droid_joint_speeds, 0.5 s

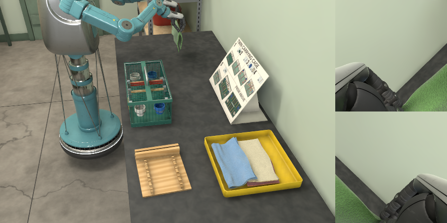R joints 65 19 -60 83 20 -70 52, 648 -97 1021, 24 0 -97, 97 4 24, 0, tips 15 36 124, 21 51 126, 6 49 126. L joints 59 16 -50 83 15 -73 45, 648 100 1020, 24 -1 -97, -97 3 -24, 0, tips 16 -37 125, 22 -51 126, 5 -50 125. Torso joints 366. Base. Camera 293 -1999 1855, 11 79 -60, 99 -15 -1

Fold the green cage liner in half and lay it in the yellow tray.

[0.00, -0.01, 0.00, -0.01, 0.00, 0.00, 0.00, 1.00, 0.000, 0.000, 0.000, 0.000, 0.000, 0.000, 0.000, 0.000, 0.000, 0.00, 0.00, 0.00, 0.00, 0.00, 0.00, 0.00, 1.00, 0.000, 0.000, 0.000, 0.000, 0.000, 0.000, 0.000, 0.000, 0.000, 0.000, 0.009, -0.227, 0.000]
